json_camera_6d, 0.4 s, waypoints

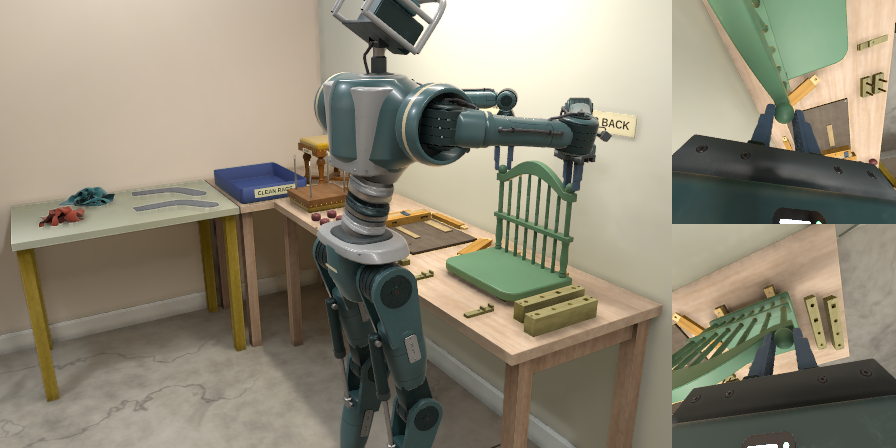R 655 -109 1700, 3 95 31, 34 28 -90, 26. L 528 -184 1935, 3 95 32, -100 0 9, 26. Base. Camera 765, -3 -95 -31
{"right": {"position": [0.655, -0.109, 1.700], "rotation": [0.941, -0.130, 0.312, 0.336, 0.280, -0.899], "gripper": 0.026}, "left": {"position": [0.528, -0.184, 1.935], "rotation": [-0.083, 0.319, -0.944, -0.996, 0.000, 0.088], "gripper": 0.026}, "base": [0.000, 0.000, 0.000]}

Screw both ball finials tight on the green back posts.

{"right": {"position": [0.656, -0.109, 1.700], "rotation": [0.985, -0.079, 0.156, 0.173, 0.298, -0.939], "gripper": 0.000}, "left": {"position": [0.528, -0.184, 1.935], "rotation": [-0.261, 0.314, -0.913, -0.965, -0.057, 0.256], "gripper": 0.000}, "base": [0.000, 0.000, 0.000]}
